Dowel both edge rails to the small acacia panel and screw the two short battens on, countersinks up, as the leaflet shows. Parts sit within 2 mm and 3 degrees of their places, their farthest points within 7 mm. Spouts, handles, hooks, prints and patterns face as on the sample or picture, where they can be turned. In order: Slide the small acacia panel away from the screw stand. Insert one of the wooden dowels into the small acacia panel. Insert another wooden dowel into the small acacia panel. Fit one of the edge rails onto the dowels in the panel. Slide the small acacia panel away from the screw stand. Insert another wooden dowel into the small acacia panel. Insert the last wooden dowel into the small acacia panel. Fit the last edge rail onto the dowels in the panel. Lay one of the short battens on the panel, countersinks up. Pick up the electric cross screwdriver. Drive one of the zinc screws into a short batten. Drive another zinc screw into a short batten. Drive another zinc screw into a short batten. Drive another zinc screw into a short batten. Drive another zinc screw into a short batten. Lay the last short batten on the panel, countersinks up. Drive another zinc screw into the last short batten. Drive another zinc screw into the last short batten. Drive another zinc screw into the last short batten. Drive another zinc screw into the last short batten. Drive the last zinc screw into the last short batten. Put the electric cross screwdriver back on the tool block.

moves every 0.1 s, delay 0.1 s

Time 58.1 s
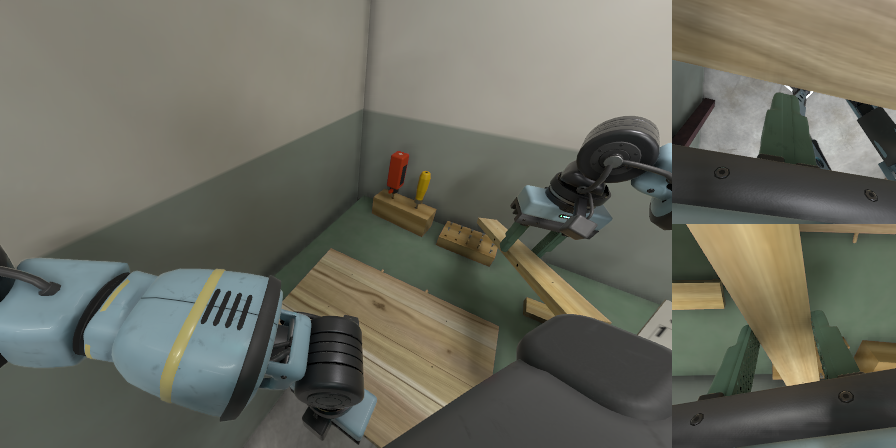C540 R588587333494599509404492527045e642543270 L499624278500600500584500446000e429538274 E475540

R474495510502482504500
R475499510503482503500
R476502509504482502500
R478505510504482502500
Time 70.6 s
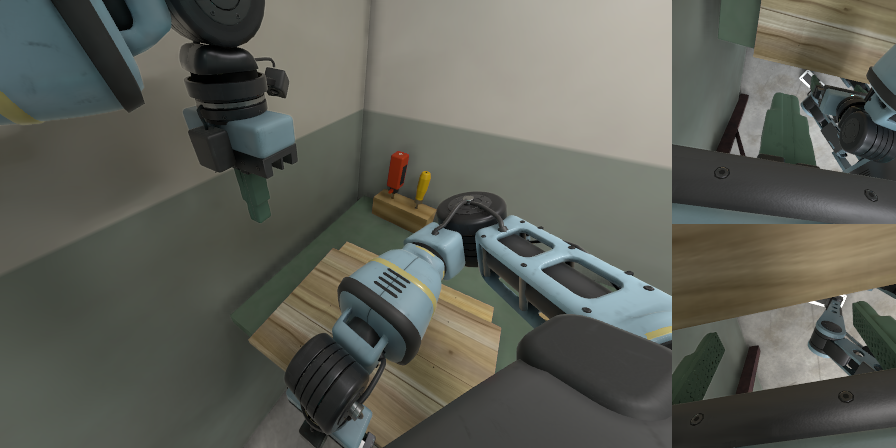C540 R499631275500600500583500445110e556565326 L476550315500600500583500445000e421507262 E475540

R505500507
R506500509
R509500515500500500500
R513500521
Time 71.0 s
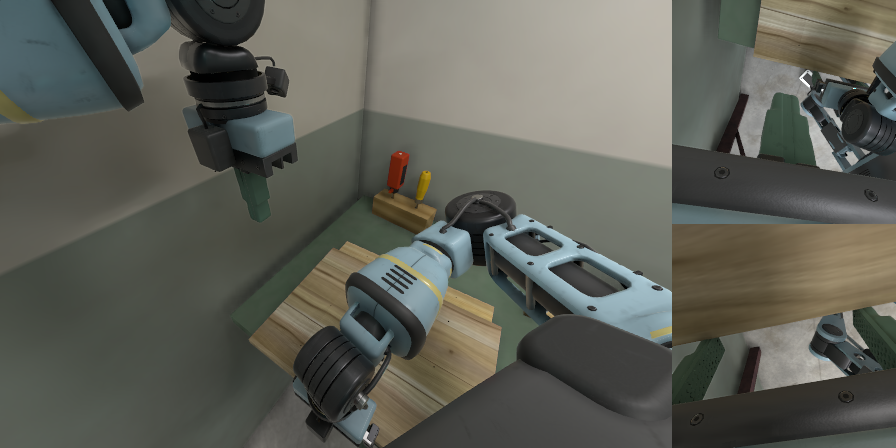C540 R500631278500600499583500445110e560564326 L476550315500600500583500445000e421507262 E475540

R515500524
R515500524
R515500523
R515500523
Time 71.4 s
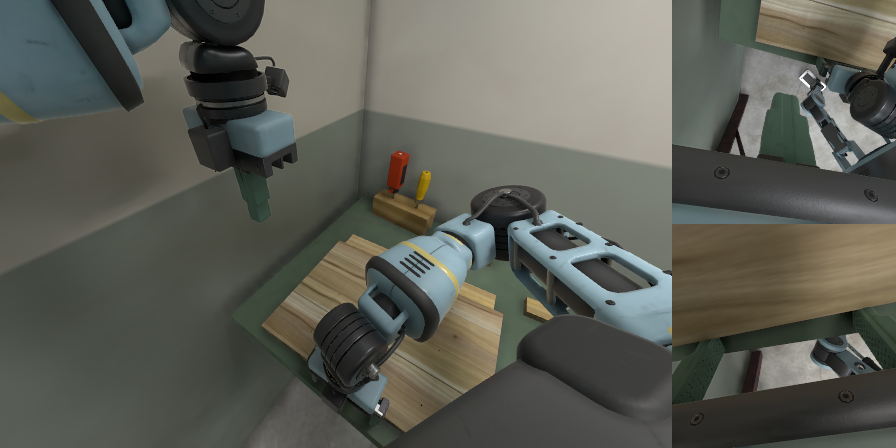C540 R506632286500600499584500445110e570562326 L476550315500600500583500445000e421507262 E475540

R515500524
R515500524
R515499524
R512499519e517490498
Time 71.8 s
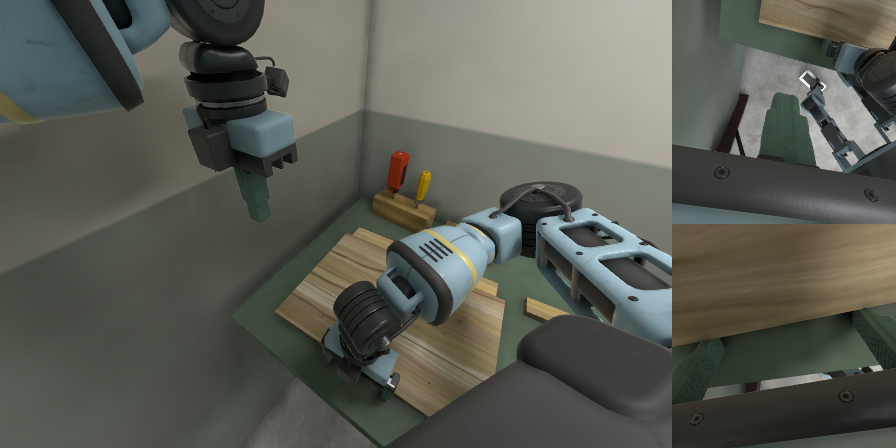C540 R511632295499600499584500445110e581559325 L476550315500600500583500445000e421507263 E475540

R506499511e507493499
hold
hold
R501500502
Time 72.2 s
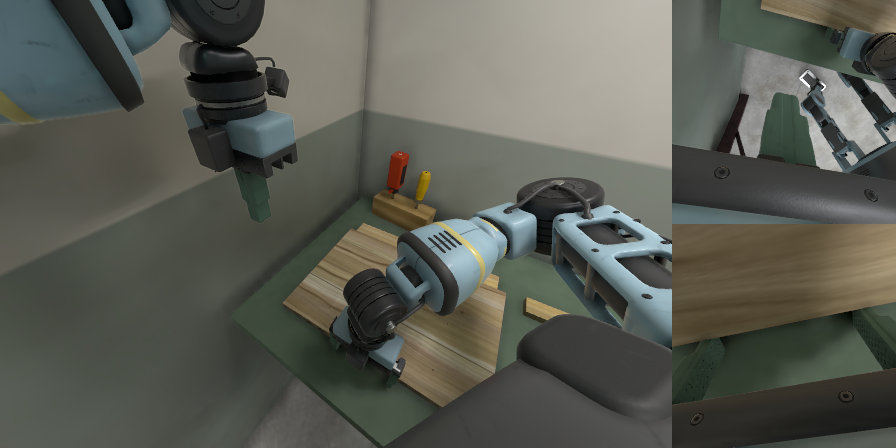C540 R514632299499600499584500445110e585557324 L476550315500600500583500445000e421507263 E475540

R500491500501501499500
R497474497502502499500
R498467500503507499460
R503477509504513498460
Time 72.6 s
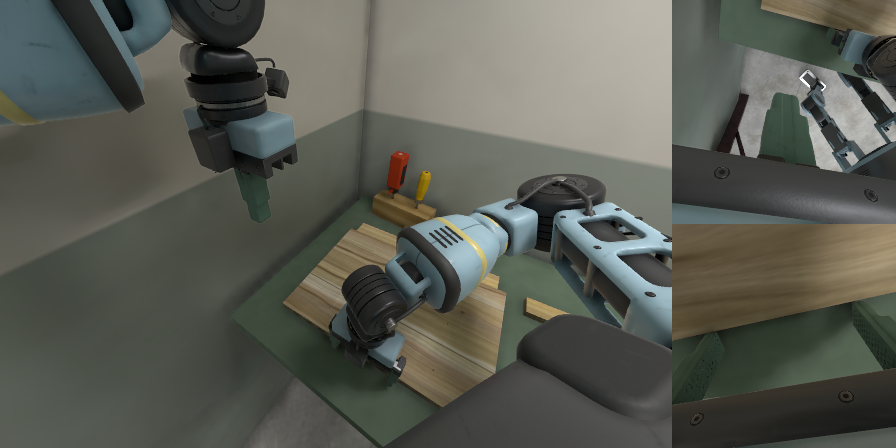C540 R513627298500600500583500444110e584555325 L476550315500600500583500445000e421507262 E475540

R506487516505516498460
R507489518506517497460
R508489518506518497460
R507489518505518498460e504489500
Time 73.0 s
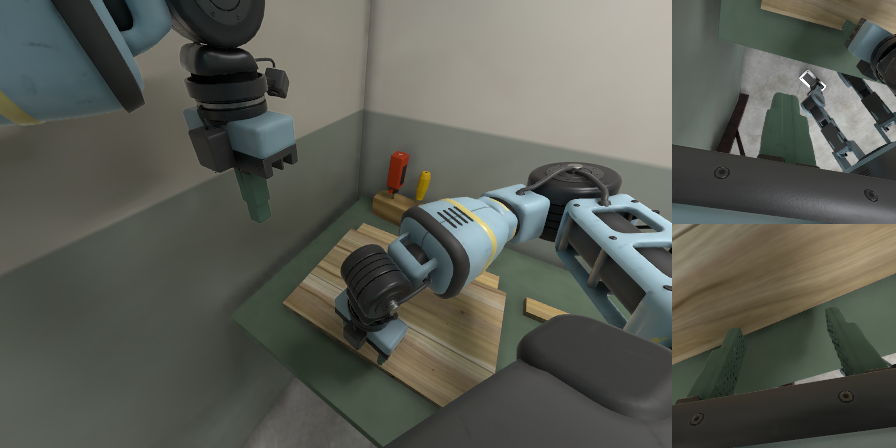C540 R516619304505600507568502427061e585551325 L476550315500600500583500445000e421507262 E475540

R508489518505518498471
R508489518506517497500
R508489518506517497500
R508489518506517497500
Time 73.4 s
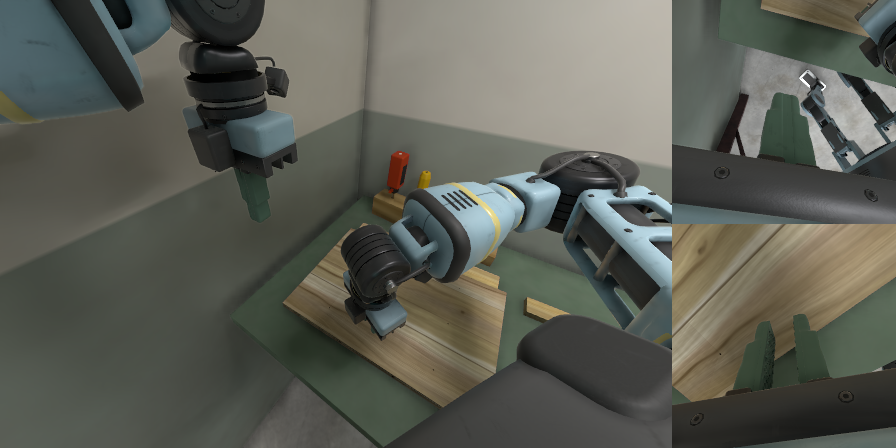C540 R519614312511598514546507412018e586547325 L476550315500600500583500445000e421507262 E475540

R508489518506518497500
R508489517505518497500
R508489517505517497500
R508489517506517497500
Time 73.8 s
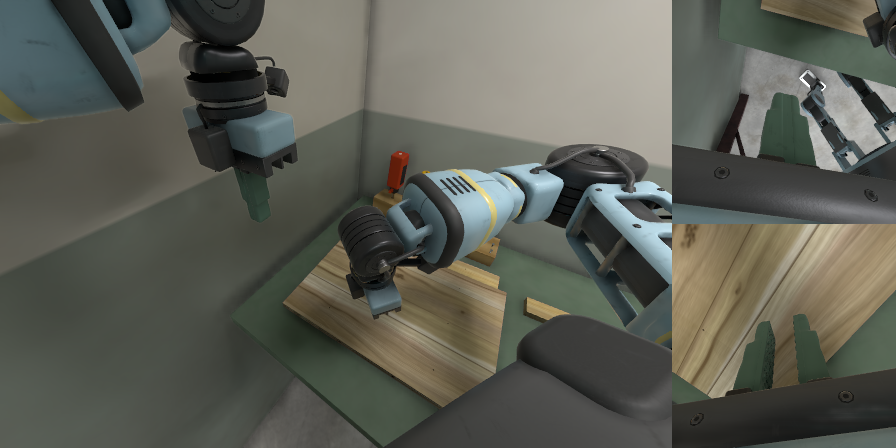C540 R523609320520596518522513403018e586544325 L476550315500600500583500445000e421507262 E475540

R508489517506517497500
R508489517506517497500
R509490517506517498500e500491500
R509491517507517498500e499486500
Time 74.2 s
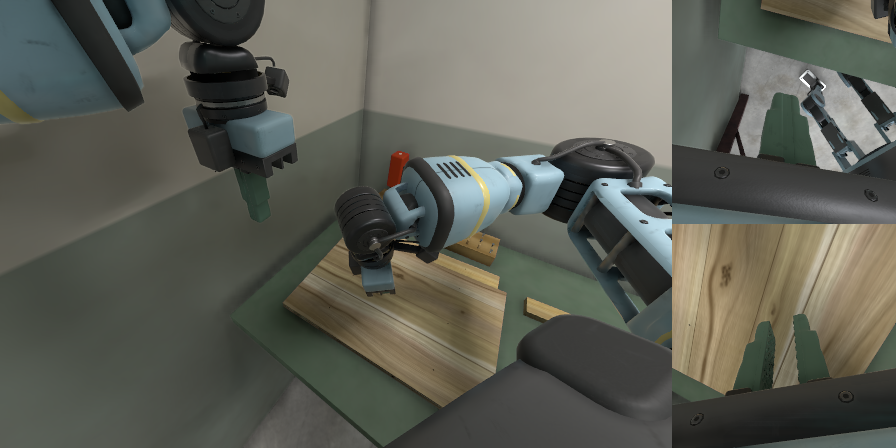C540 R526604327529594519497521402018e586542325 L476550315500600500583500445000e421507262 E475540

R511492517508517498500e499486499
R511492517508517499500e501487498
R512495516509516500500e502484497
R513497516510516500500e502490498
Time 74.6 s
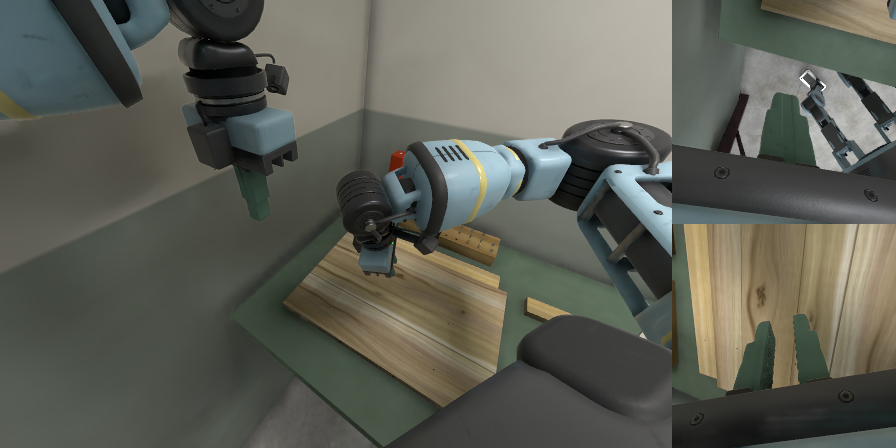C540 R531600335537590521472533410018e586536324 L476550315500600500583500445000e421507262 E475540

R514497517511515500500e504495498
R516499515511515500500
R515497516512514501500
R516502515512514500500
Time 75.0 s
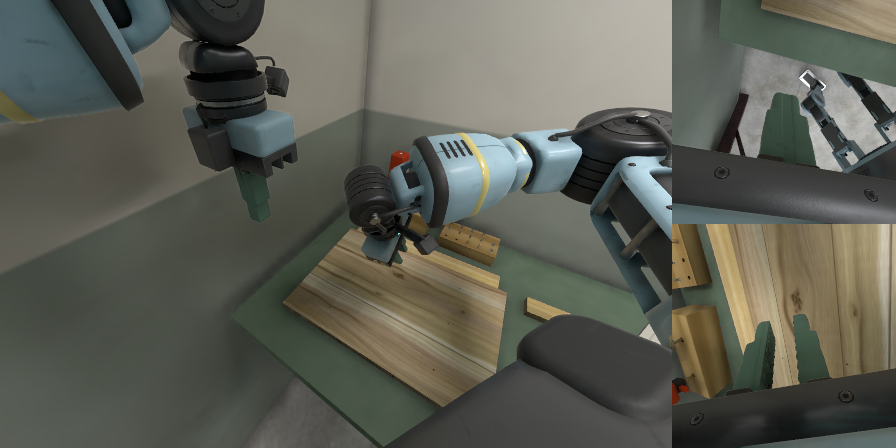C540 R537599342543587526452546425018e589533323 L476550315500600500583500445000e421507262 E475540

R512501512509510500500
R506501506504505500500
R502500501501501500500
hold
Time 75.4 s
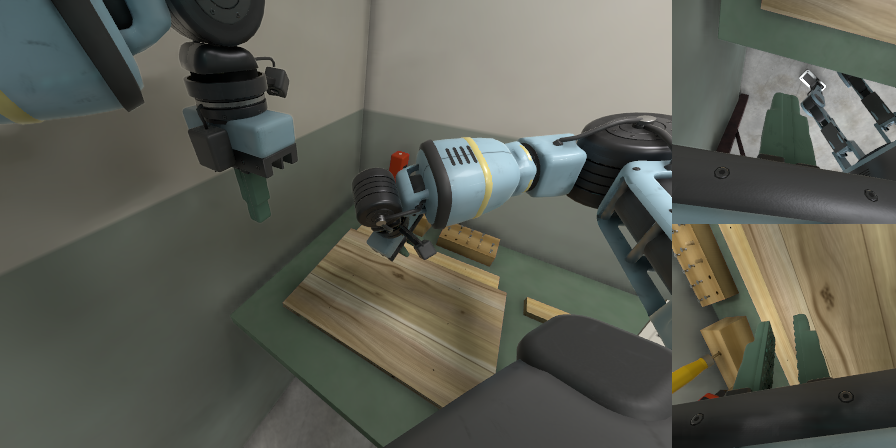C540 R542599347547583530442555440018e591534323 L476550315500600500583500445000e421507262 E475540

hold
hold
R506501507506506501500
R514501513511512501500
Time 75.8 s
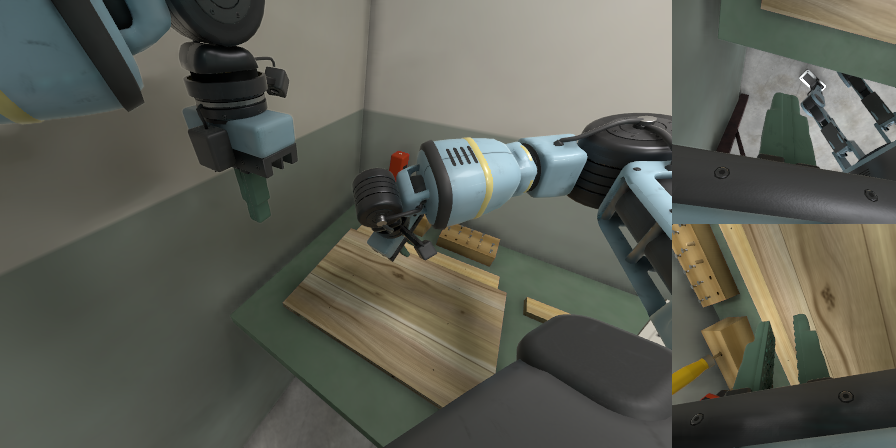C540 R543599347547583531441555441018e591534323 L476550315500600500583500445000e421507262 E475540

R518501515512513501500
R517501515513513501500
R517501515513514501500
R517501515513514501500
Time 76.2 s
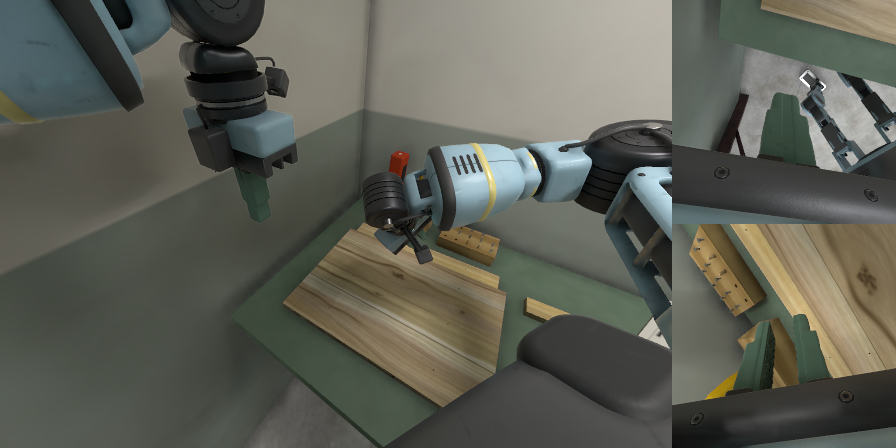C540 R550600354553577536431563465018e594536322 L476550315500600500583500445000e421507262 E475540

R517502515513513500500
R517502514513513500500e503500499
R517501514513514501500
R516500515513514501500
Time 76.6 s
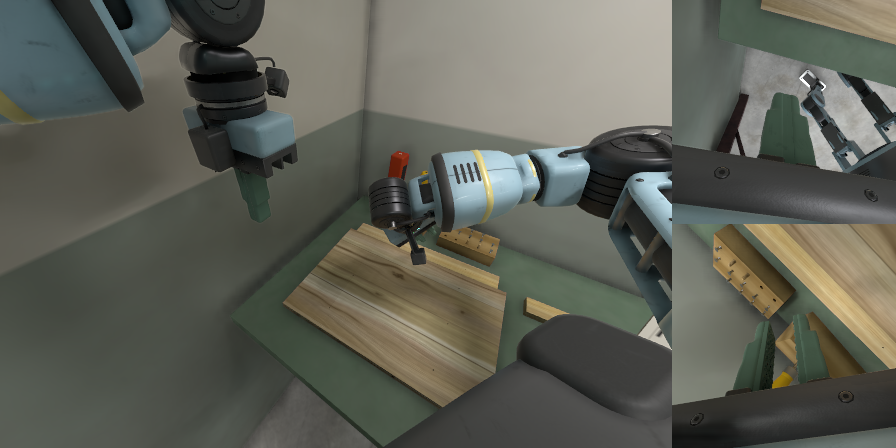C540 R558601360560570539426567494018e595538321 L476550315500600500583500445000e421507262 E475540

R517502514512513501500
R517501514512513501500
R517501513513513501500
R517501513513513501500
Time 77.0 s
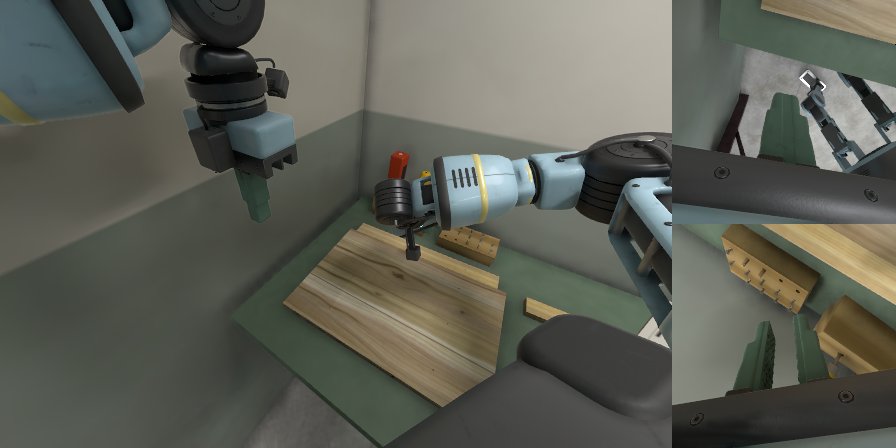C540 R565601366567563538427565522018e596540321 L476550315500600500583500445000e421507262 E475540

R517503512513513501500
R517504511514512501500
R517504509515511501500
R516505507515511502500
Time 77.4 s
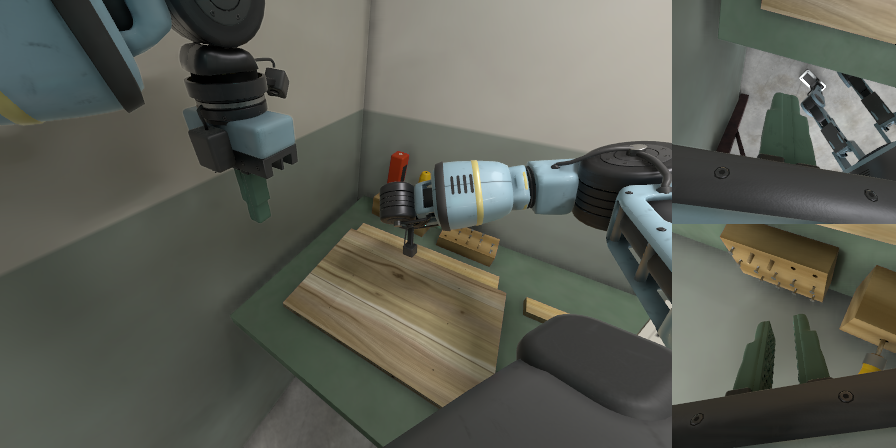C540 R573603371574556538433556548018e597542321 L476550315500600500583500445000e421507262 E475540

R516506506515511502500
R516507505515510501500
R516508503515509501500
R516509501516509502500
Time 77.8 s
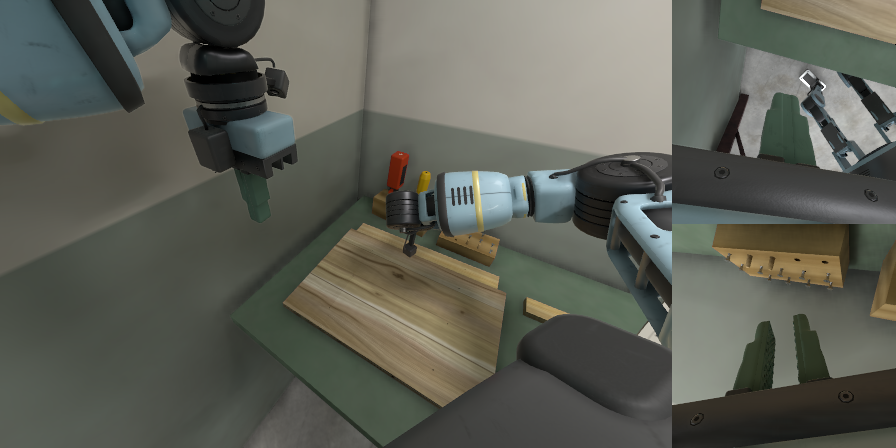C540 R580605374579549538441541570018e598546320 L476550315500600500583500445000e421507262 E475540

R515509500517508502500e502506499
R515510500517508501500
R515510500517508501500
R515510499516508502500
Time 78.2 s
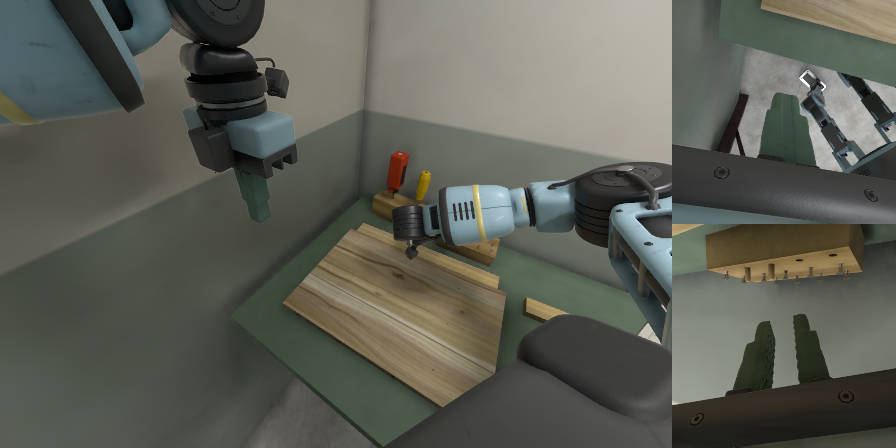C540 R587610374583541539450520585018e600549319 L476550315500600500583500445000e421507262 E475540

R513509499515507502500
R511507499512506501500
R507504499507503500500
hold
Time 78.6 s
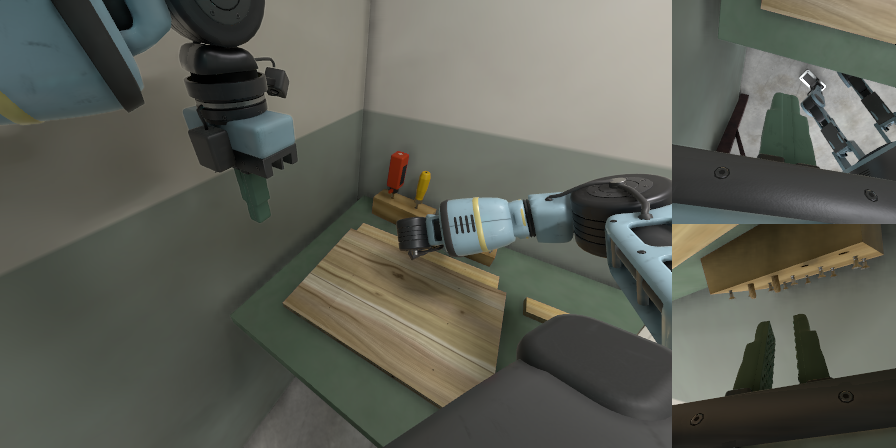C540 R592613373586535538459501591018e601553319 L476550315500600500583500445000e421507262 E475540

R500501500
hold
R501501501
R505507503
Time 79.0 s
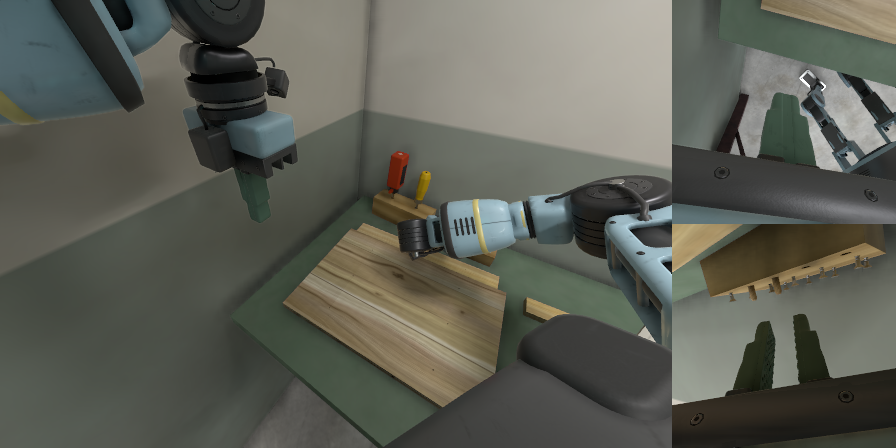C540 R592613373586534539459500591018e601553318 L476550315500600500583500445000e421507262 E475540

R509513505
R508514504
R505512502
R502510501500500501500
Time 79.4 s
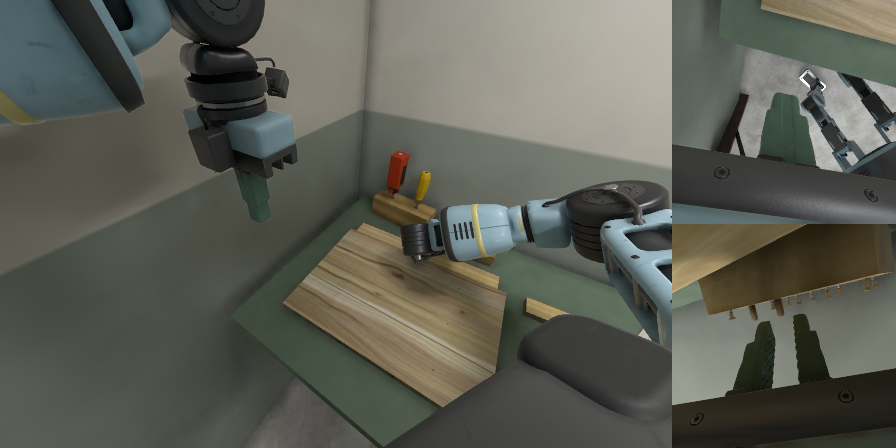C540 R596618375586534538459500591018e601555318 L476550315500600500583500445000e421507262 E475540

R500508500
R499505500
hold
R500500500
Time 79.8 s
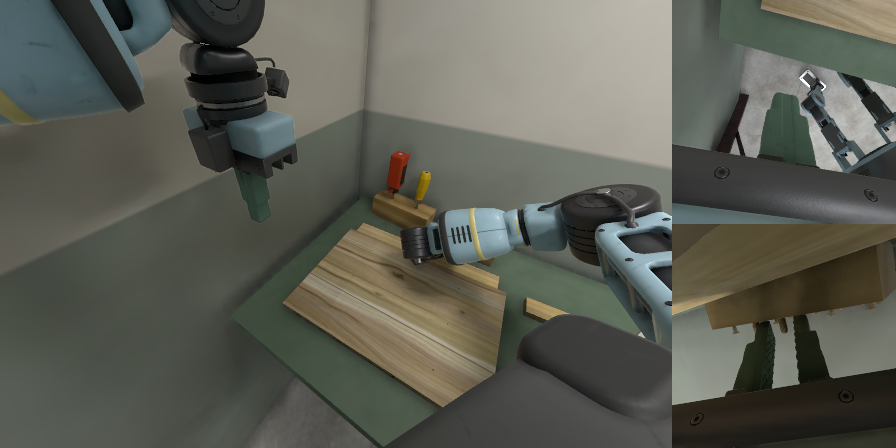C540 R596621375586535538459500591018e600557318 L476550315500600500583500445000e421507262 E475540

R500500500500500500482
hold
hold
hold
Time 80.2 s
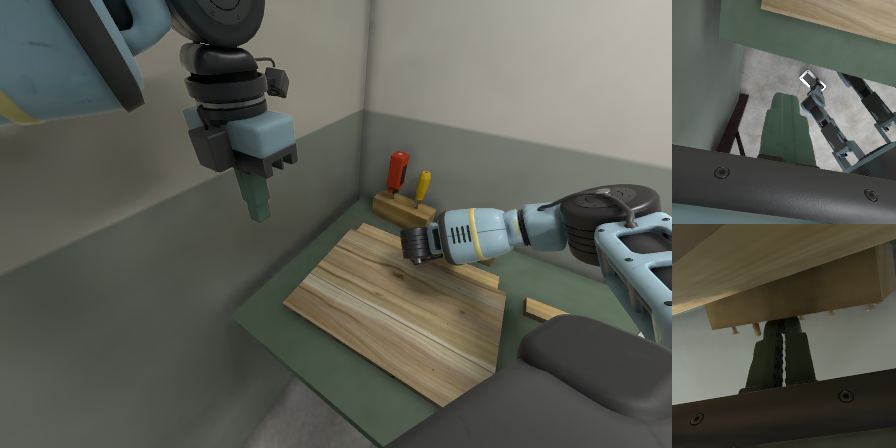C540 R596621375586535538459500591004e600557318 L476550315500600500583500445000e421507262 E475540

hold
hold
R500491500
R500481500
R501470499
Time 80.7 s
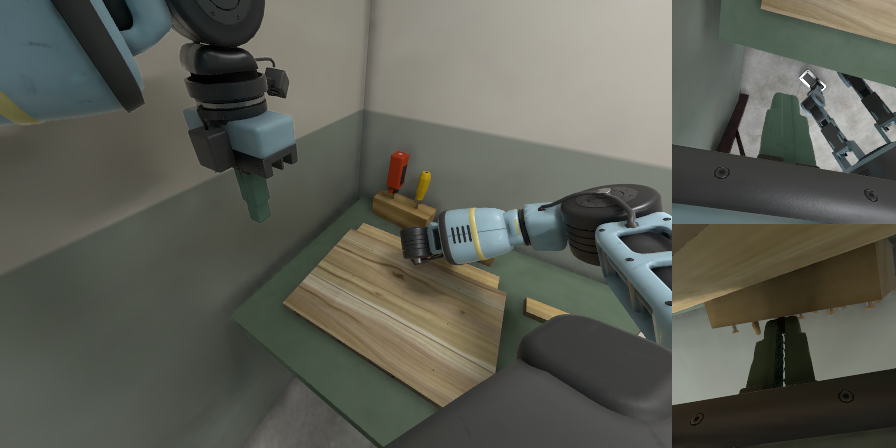C540 R596620375586535539459500591004e600556318 L476550315500600500583500445000e421507262 E475540

R501463498e513481495
R501455497e512478495
R501451495
R501452494e513479492
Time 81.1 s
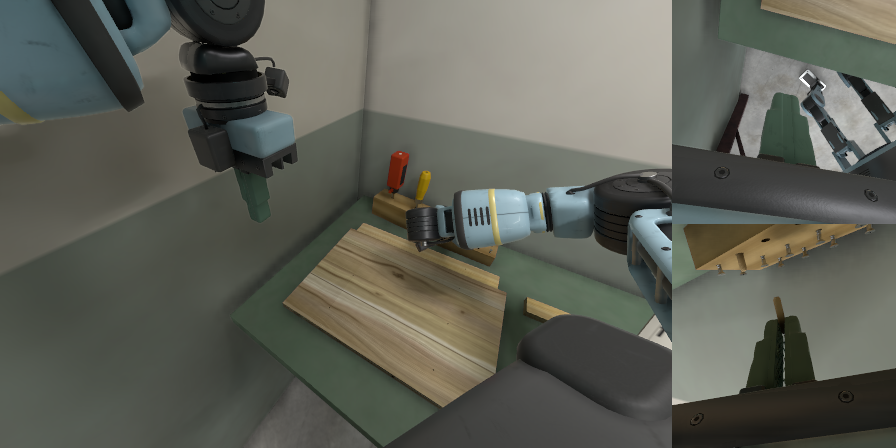C540 R596604374585535539459500591004e606548316 L476550315500600500583500445000e421507262 E475540

R501455494e508471494
R501454495e503462494 Le500500500
R501452494e502458492
R501453494e501461491
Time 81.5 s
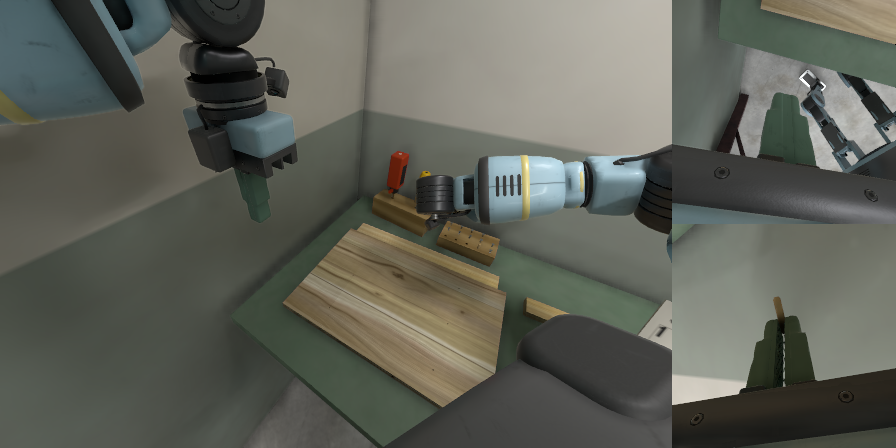C540 R596583372585535539459500591004e610536313 L476550315500600500583500445000e421507262 E475540

R501457495e501466490
R501470496e500476492
R500486499
hold
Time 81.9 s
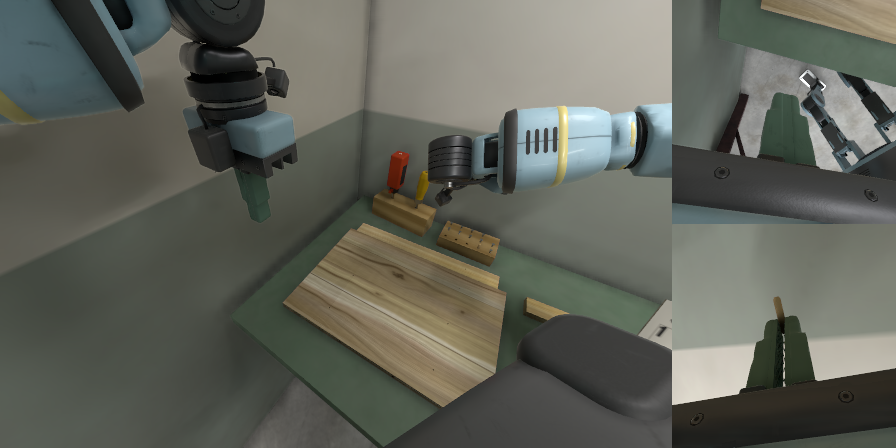C540 R597566370585535538459500591004e611521309 L476550315500600500583500445000e421507262 E475540

hold
hold
B499499496
B496497487
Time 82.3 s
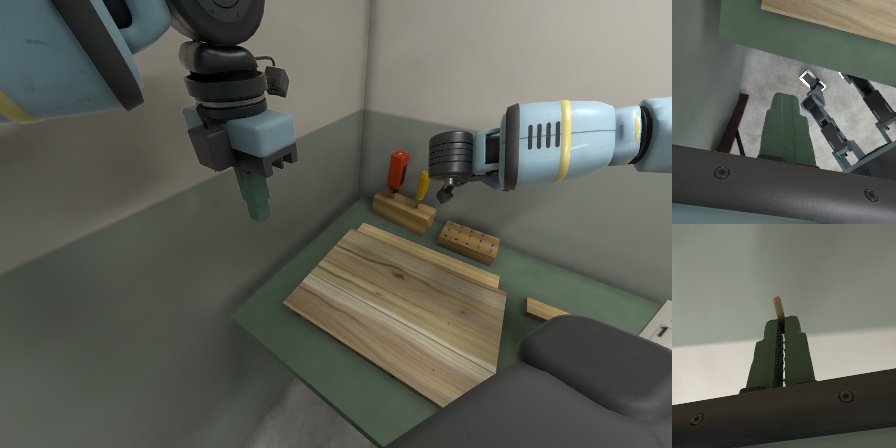C540 R597565370586535538459500591004e610521309 L476550315500600500583500445000e421507262 E475540

B492495473
B488492458
B484490446
R502500499 B481488438
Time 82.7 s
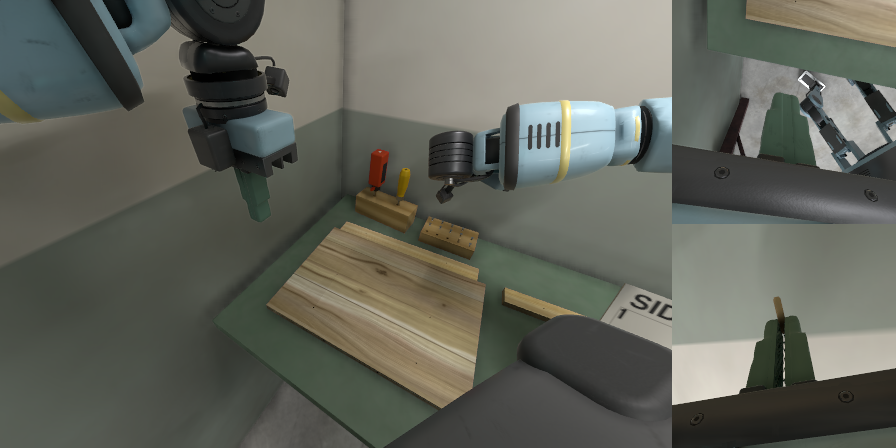C540 R597565370586535538459500591004e611521308 L477550315500600500583500445000e422507262 E475540

B479487432
B478486428
B479487428
B480488432
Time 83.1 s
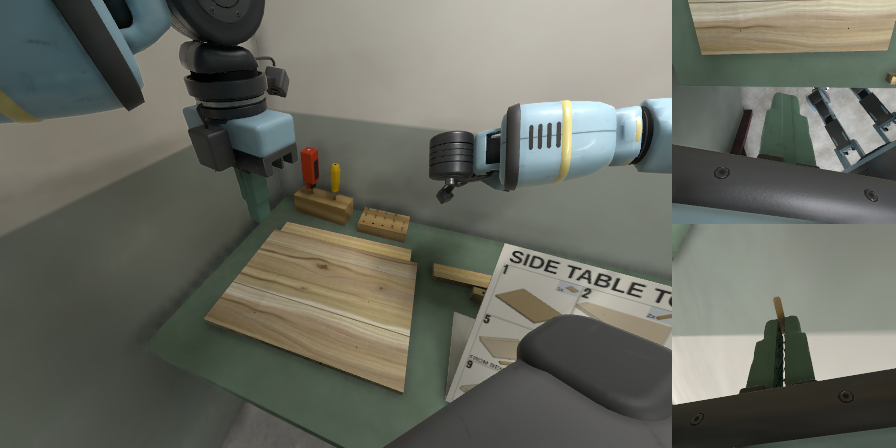C540 R597565370585535538459500591004e611521308 L476550315500600500583500445000e421507262 E475540

B482489439
B484490448
B488492459
B492494472
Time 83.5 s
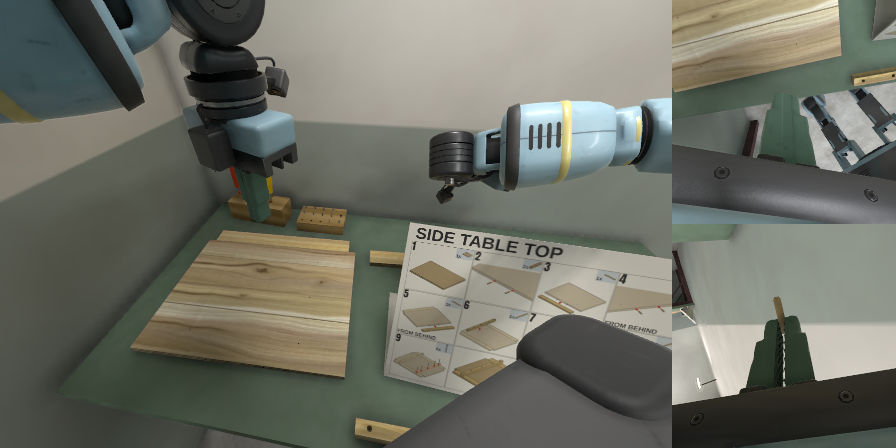C540 R597565370585535539459500591004e610521309 L476550315500600500583500445000e421507262 E475540

R498500501500500499500 B496497486
hold
hold
hold
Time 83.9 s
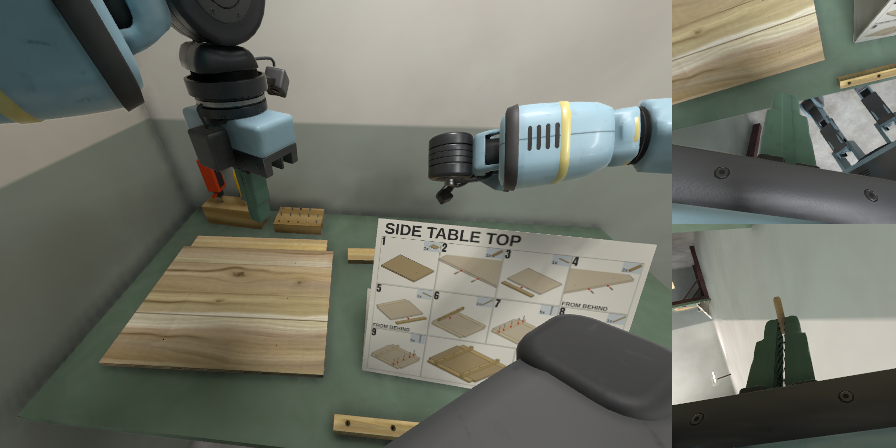C540 R597565370586534539459500591004e610521309 L476550315500600500583500445000e421507262 E475540

hold
hold
hold
hold
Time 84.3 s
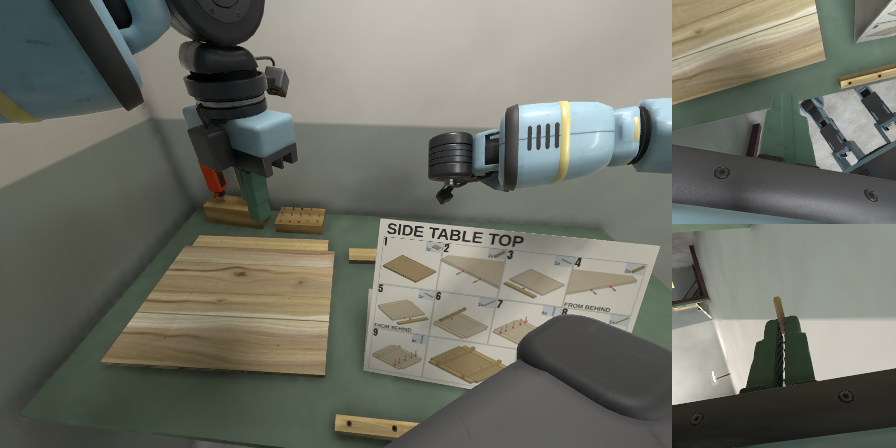C540 R597565370586534539459500591004e610521309 L476550315500600500583500445000e421507262 E475540

R489501503494496499500 L491517505500496500540
R478502505488493497500e488501509 L483534511500492500540
R472503506486491496500e484501511 L478544514500491500540
R471504507485490496500e481495510 L476546515500490500540
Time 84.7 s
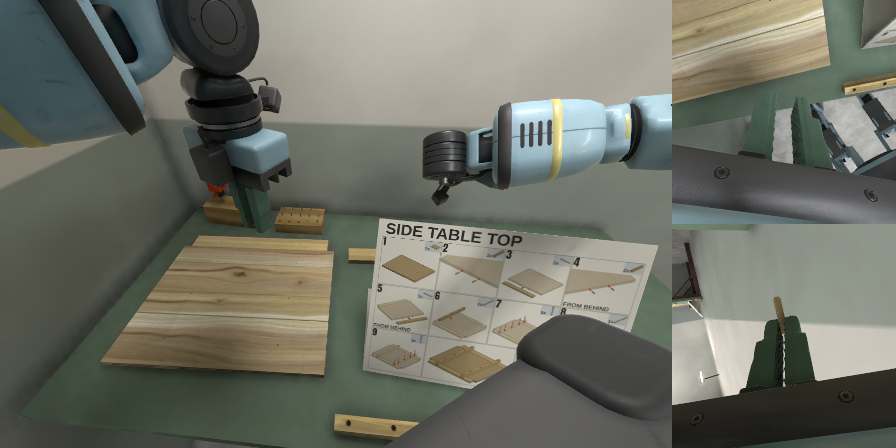C540 R592565371584536540454509588004e607521311 L473557318500600500586500450022e418511263 E475540

R471503507484490497500e479491509 L477548514500489500534
R471503506484490497500 L477547514500489500500
R471504506485490497500 L477547515500490500500
R471504507485490497500 L477547515500490500500e493524503
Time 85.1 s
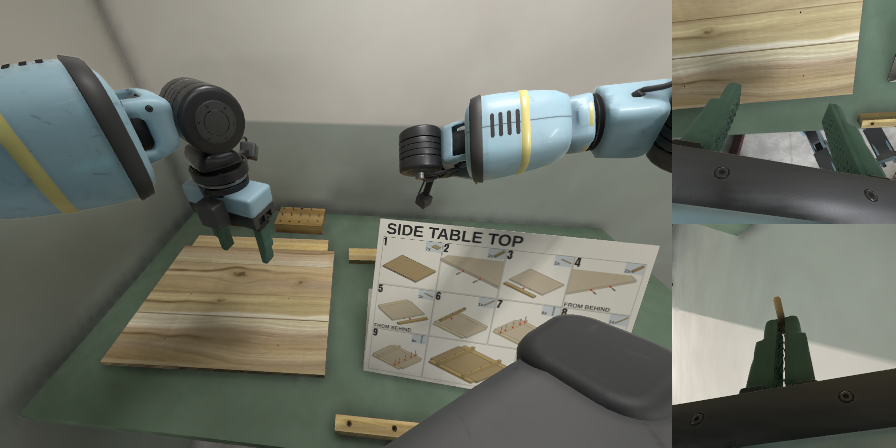C540 R579567374580542543443531576004e599518315 L463578324500600500593500464070e413522265 E475540

R471503507484490496500 L477547515501489500500e496522504
R471503506484490496500 L477546515501489500500e497523503
R471503505485490497500 L476546515500490500500
R472504504485489497500 L477547514500490500500
